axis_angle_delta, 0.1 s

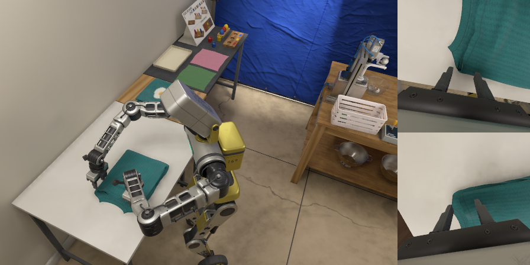R 564 -112 76, 12 -2 -99, -62 -78 -6, 50. L 395 35 77, 2 -2 -100, -63 -78 0, 49. Base. Camera 328 832 1385, -20 -66 -73, -97 25 4

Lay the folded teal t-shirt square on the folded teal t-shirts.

right position: 0.3 0.3 -0.8; rotation: -0.70 0.71 -0.08 2.8
left position: 0.1 0.0 -0.9; rotation: -0.85 0.53 0.00 1.5
base: 0.0 0.0 0.0
